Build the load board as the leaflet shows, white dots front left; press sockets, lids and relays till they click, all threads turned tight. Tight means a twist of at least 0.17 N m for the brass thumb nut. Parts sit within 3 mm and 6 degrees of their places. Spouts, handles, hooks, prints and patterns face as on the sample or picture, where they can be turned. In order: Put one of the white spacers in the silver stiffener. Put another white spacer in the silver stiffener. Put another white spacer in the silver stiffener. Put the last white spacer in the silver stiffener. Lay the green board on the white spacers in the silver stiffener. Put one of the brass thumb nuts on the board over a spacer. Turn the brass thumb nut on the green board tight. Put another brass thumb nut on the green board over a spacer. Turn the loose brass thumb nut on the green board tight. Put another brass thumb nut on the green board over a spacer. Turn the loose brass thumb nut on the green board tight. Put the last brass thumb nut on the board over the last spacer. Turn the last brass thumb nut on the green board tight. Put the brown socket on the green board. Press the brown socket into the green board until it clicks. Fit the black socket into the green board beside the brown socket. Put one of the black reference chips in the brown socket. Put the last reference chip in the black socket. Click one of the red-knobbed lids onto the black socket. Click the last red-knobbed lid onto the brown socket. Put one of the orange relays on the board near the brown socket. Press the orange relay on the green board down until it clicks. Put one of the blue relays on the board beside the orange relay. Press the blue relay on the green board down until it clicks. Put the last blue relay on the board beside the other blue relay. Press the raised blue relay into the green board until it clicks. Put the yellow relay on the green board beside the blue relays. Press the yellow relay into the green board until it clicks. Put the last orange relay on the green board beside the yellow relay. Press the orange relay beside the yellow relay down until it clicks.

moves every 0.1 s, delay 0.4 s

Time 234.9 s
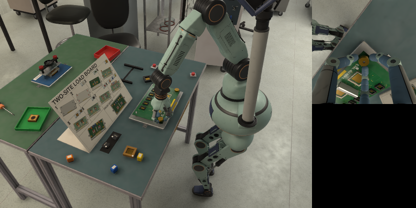C544 R504736473500600500401500517034t500475646i522512646m479513646e552607498

R500490550500476500500m499500500
R499495557500473500500
R500499560501471499500
R500500560501470499500
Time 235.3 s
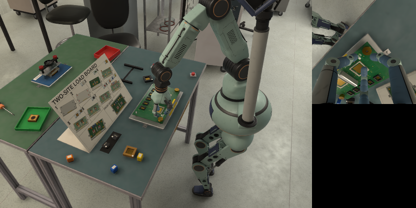C544 R505729482500600500400500500036t500474647i523513646m478513647e558602504

R499500560501471500500
R499501559501471500500
R500501558501472500500
R500503551501475500500
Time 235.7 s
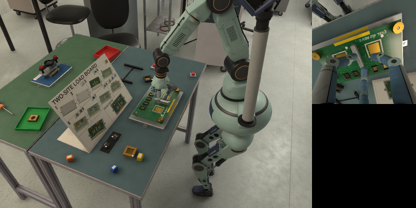C544 R505728508500600499409500458037t500473647i523513646m477513647e561600514

R500504541501480500500
R499506528501486500500
R499507517501492500500
R500506508501496500500
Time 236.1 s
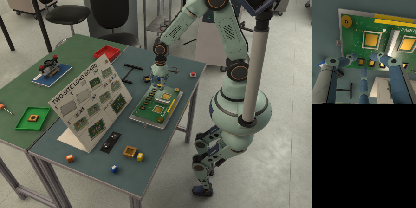C544 R505728532500600499434499425037t500473647i523513646m477513647e561601521

hold
hold
hold
hold
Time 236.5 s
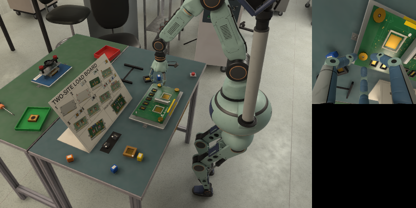C544 R504731541500600500446500416037t500473647i523513646m477513647e559603525

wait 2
R500503500
R500507500
R500511500
R499512500
R499510500
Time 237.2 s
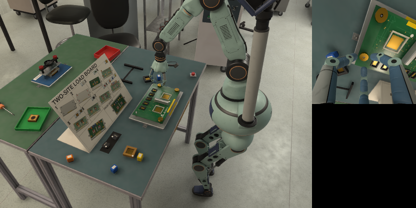C544 R504731541500600500446500416037t500473647i523513646m477513647e558603525

R500508500
R500505500
hold
hold
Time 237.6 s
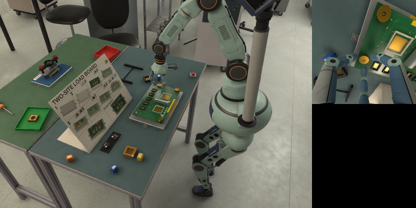C544 R504736541500600500446500416037t500473647i523513646m477513647e555605526

Rt500506500i496498500m505497500
hold
Rt500506500i496498500
Rt500506500i496498500m505497500
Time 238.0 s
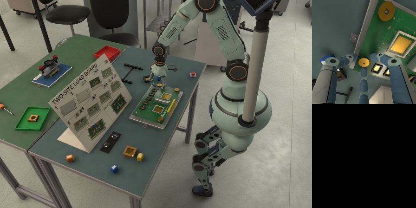C544 R504737541500600500446500416037t500473647i523513646m477513647e554605526

Rt500506500i496498500m505497500
Rt500501500i496497500m505497500
Rt500500499i496497500m500500499
Rt500511495i490494495m512493494
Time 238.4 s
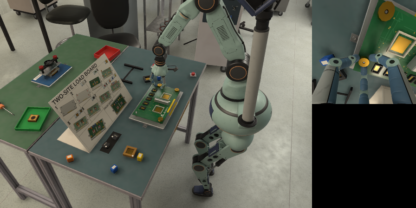C544 R504737541500600500446500416025t500480647i519511646m482510647e554605526

Rt500520490i480488487m522487486
Rt500521490i479488486m523486485
Rt500519491i481489488m521487487
Rt500518491
Ri482488488
Rm520486487
hold
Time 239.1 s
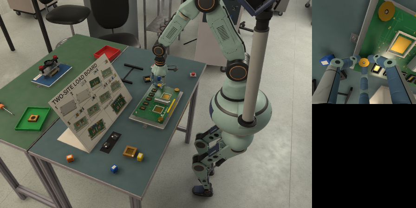C544 R504738541500600500446500416019t500482647i515510646m485509646e554606526

hold
R500499500500505500500
R500499500500511500500
R500500500500514500500
R500500500500514500500t500520490i478487486m521483485
R501499500499514500500t500523488i475487483m523481483
R501499500499513500500t500525486i471487480m524478480
R501500499500510500500
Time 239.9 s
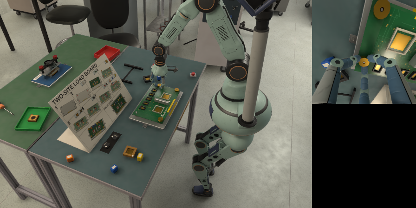C544 R504738541500600500435500424019t500482647i516508646m486511646e554606526

R501499499500507500500m521476481
R500500500500499500500i469489480
hold
Ri468490480m520475481
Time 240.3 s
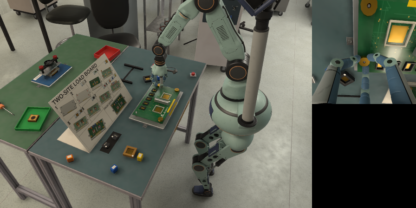C544 R504738542500600500422500437019t500483647i518506646m489512646e554606526

hold
hold
R501499499t500520490i475490485m519480485
Rt500508497i489497496m507492496
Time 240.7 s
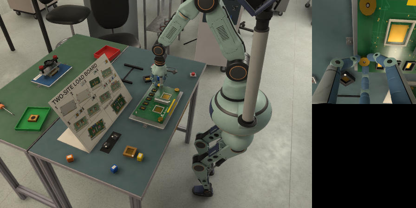C544 R504738542500600500423500436019t500483647i518506646m488510646e554606526

Rt500499500i501500500m500501500
R501499500t500497500i502502500m498502500
R500499500t500496500i504503500m496502500
R500498500t500493499i505505499m492501499
R500494500t500495499i503505500
R500489500i500503500m495500500
R500487500
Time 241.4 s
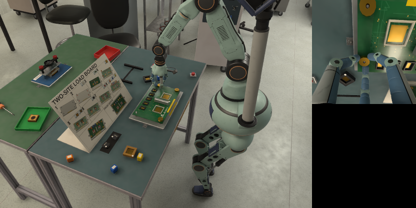C544 R504737541500600500423500436026t500479647i520508646m485513647e554605526

R500488500
R500493500m499499500
hold
R500500500i500501500
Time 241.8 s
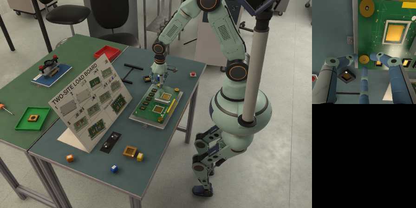C544 R504733541500600500423500436035t500474646i523512646m479514646e557604525

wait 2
B501499500
B508496500
B522489500
B535482500
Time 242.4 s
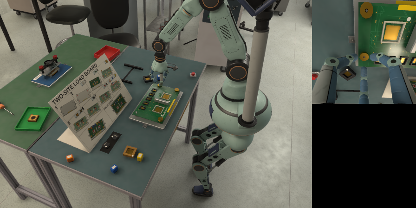C544 R504731541500600500423500436035t500474646i522513646m478513646e558603525

B541479500
B541479499
B533483499
B520490500
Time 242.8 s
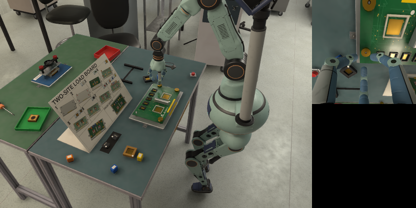C544 R497731547499600500423500436035t500474646i522513646m478513646e551603531

hold
hold
hold
hold
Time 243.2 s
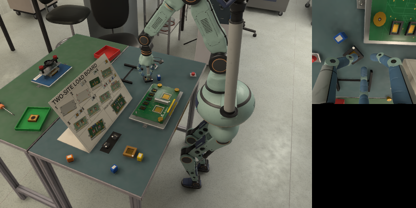C544 R483732558500600499423500436035t500474646i522513646m478513646e538603541

hold
hold
hold
R496500501500498500500t500499500i501500500m499501500
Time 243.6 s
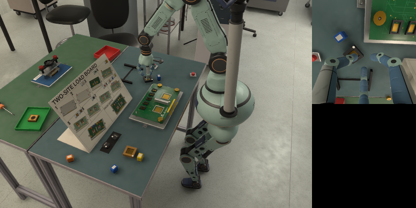C544 R485731557500600500423500436035t500474646i522513646m478513646e539603541

R488500504500495500500
R478500508499492501500
R469501511499488501500
R461501513499484501500
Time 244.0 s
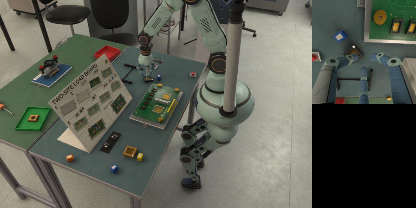C544 R483731558500600500424500434036t500474646i522513646m477513646e538603541

R455501515499482502500
R452501516499481502500
R451501516499480502500
R452501515499481503500
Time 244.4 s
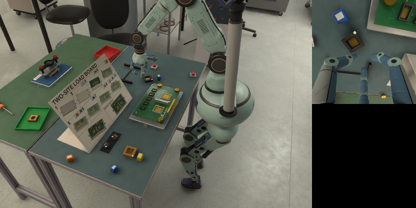C544 R471731562499600498437498423037t500473646i523513646m477513646e530608544

R452501514499481503500
R451502510500480503500
R451503505500480503500
R451504498499480504500
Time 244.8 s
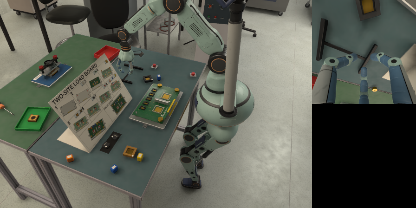C544 R449732569497600495462495408037t500473646i523513646m477513646e518619549

R453504492499481504500
R457504486499483504500
R462505480499485504500
R466505475499486504500
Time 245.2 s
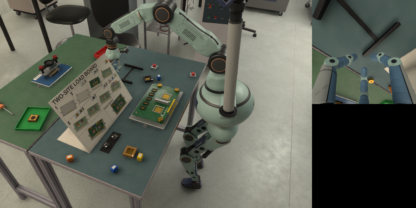C544 R428733571495600493493493401037t500473646i523513646m477513646e506635552

R469505473500487503500
R474505472500488503500
R478506472499490503500
R485504479499494503500
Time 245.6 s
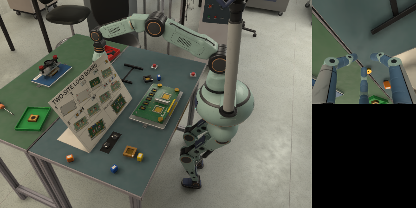C544 R411735563493599490518492402037t500473646i523513646m477513646e497652549

R491503486499496502500
R496500494
R499500498500500500500
hold
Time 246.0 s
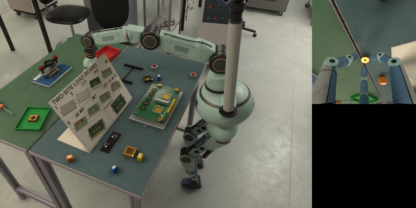C544 R401737552491599488532492406037t500473646i523513646m477513646e492665544

hold
hold
hold
hold
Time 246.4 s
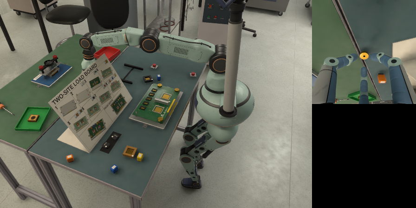C544 R400737550490599488534492406037t500473646i523513646m477513646e491667543

R499506499
R499512499
R499514499
R498512499t500504500i496498500m504498500
R498511498
R499510499i496498500m504498500
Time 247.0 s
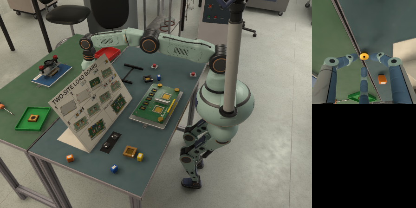C544 R400740550490599488534492406037t500473646i523513646m477513646e491669543

Rt500504500i496498500m504498500
R500502500t500504500i496498500m504498500
Rt500504500i496498500m504498500
Rt500504500i496498500m504497500
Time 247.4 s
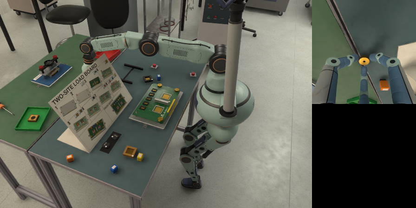C544 R399745549490599488534492406030t500477646i520511646m480512646e490673543

Rt500502500i497498499m503498499
Rt500508496i489494494m511493494
Rt500514493i482489489m519489489
Rt500516491i479488487m521488486
Rt500515492i480489488m521488487
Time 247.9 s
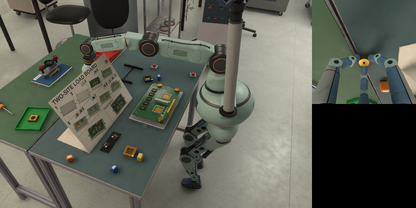C544 R399745549490599488533492406023t500481647i517510647m483510647e490672543

hold
Rt500514493m520488488
Ri480491489
R500499500
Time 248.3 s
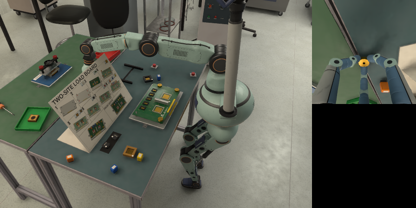C544 R399745549490599488533492406020t500482645i516508646m484509646e490673543

R500494501
R502487502
R506478507500499500500
R511472514500498500500
R519476525500497500500
R527484535501495500500
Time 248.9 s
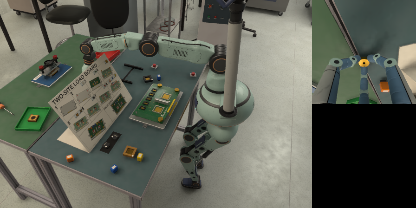C544 R399743549490599488533492406020t500482645i516508646m484509646e491670543

R536488537501492500500
R543490532501490499500
R550491521501488499500
R555492509502486499500i479492488
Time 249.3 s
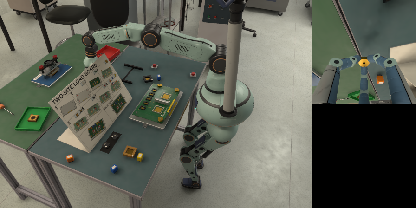C544 R406733558490599488537492407020t500482645i516508646m484509646e496653548

R556493495502486499500
R555494484501486499500
R554496477501485499500
R552496473501485499500
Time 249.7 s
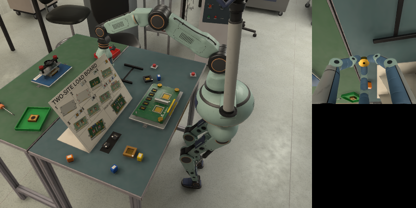C544 R426729570492599488552494415020t500482645i515508646m484509646e509631552

R552496472501485499500
R551497471501485498500
R548497468501484498500
R545497463500483499500
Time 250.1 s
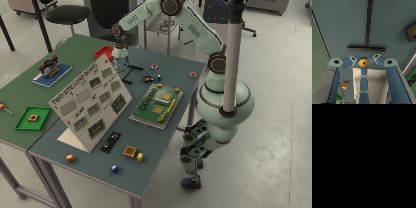C544 R450727562494599489569496428020t500483645i515509646m484509646e523614546

R538498456500482499500
R529499451500481498500
R517500446500480498500
R506501443500481499500
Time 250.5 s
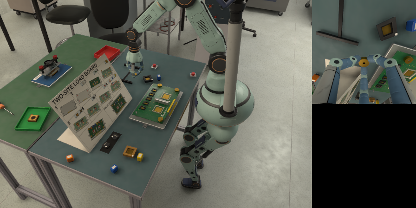C544 R472726549497599490584497446020t500483645i515509646m484509646e537603539

R496501442500482499500
R488502442499483499500
R482503442499483499500
R481503445499484499500
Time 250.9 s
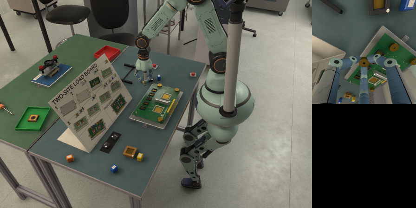C544 R483726523501600491597496476020t500483645i515509646m484509646e542600531

R482505451499486499500
R486506460498489500500
R490508474498493500500
R495508486499497500500
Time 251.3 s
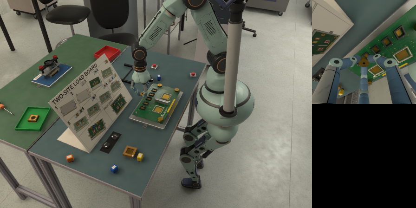C544 R478726502505600492600495499020t500483645i515509646m484509646e534605522

R498505494
hold
hold
hold
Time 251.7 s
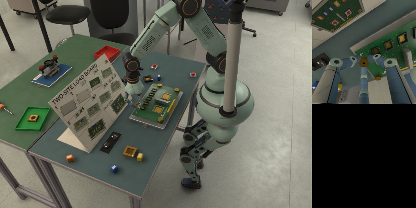C544 R473729487507599492599494513020t500482645i515509646m484509646e528610516

hold
hold
hold
hold
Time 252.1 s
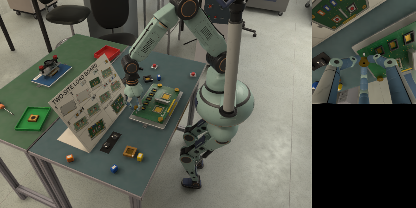C544 R473730486507599491599495514020t500483645i515509646m484509646e528610516

hold
R500501500
R500504500
R500505500
R500505500
R500506500
R499506500
R499505500
R500505500
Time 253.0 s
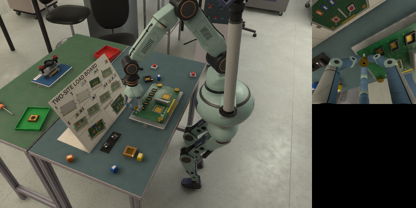C544 R473732486507599491599495514020t500483645i515509646m484509646e527611515

R501505500
R500505500
R500505500
R500505500
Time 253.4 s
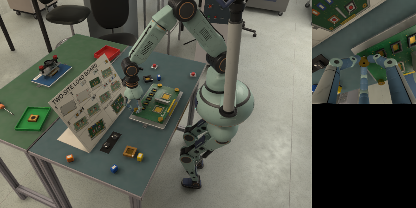C544 R472734486507599491599495513020t500483645i515509645m484509646e525612515

hold
hold
R500500500
hold
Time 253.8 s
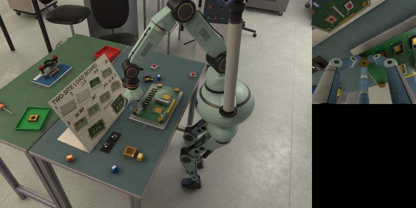C544 R472737486507599491599495513020t500483645i515509645m484509646e524613515

Ri480492489m521489487
hold
R500500500
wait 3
Ri481492490m520490488
R500501500t500506497i490496496m510495495
R500502500t500499500i500500501m500500501
Rt500497500i502501500m498501500
Rt500496500i504502500m497502500
Rt500492500i507504499m493504499
Rt500492501i508505500m493504500
Ri506503501
Ri503502501m498501501
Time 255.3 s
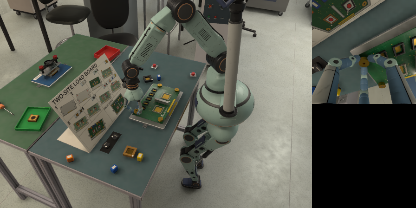C544 R472737486507599491599495513024t500480646i517509646m482511647e524613515

hold
hold
hold
hold
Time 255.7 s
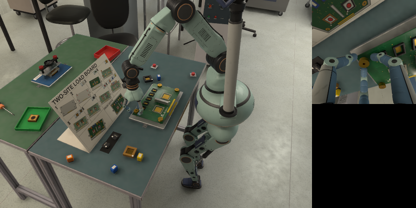C544 R472737486507599491599495513040t500472646i524514646m476514647e524613515

hold
R501499500502499502500
R501498499505499504500i501501501
R501498498506500504500
R500499498505500504500t500505500i496498500m505497500
Ri495497500
R501500500501499501500i495497499
Rt500505500i495497500m505497500
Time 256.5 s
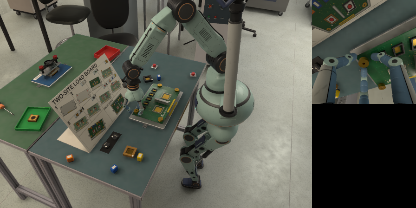C544 R473736486503600496599498514041t500472646i525514647m476514647e526612513

R500500500i495497500m505497500
Rt500505500m505497500
Rt500505500i495497500m505497500
Rt500501500i498499499m502498499
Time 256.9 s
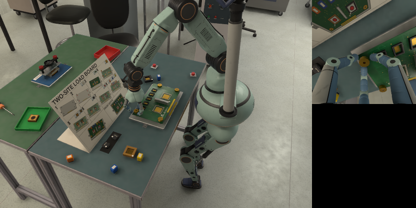C544 R473736486500600500599500515031t500477646i520512647m480512647e527611512

Rt500509496i487492493m513492493
Rt500517491i477487485m523486484
Rt500523487i471483479m530483478
Ri472484480m529484479
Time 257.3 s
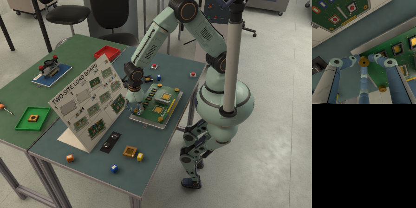C544 R473736486500600500599500515023t500480647i517510647m484510648e527611512

Rt500521488i472485481
Ri472486481
Rm528483479
hold
hold
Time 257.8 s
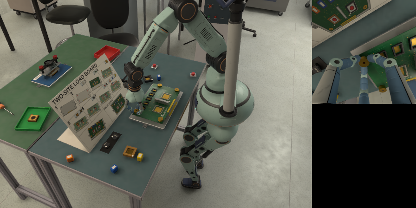C544 R473736486500600500599500515019t500483646i516508646m485509646e526611512

hold
R500498500
hold
Ri472487481
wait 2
R501500500500524500500
R500501500500549500500
R500500500500556500500
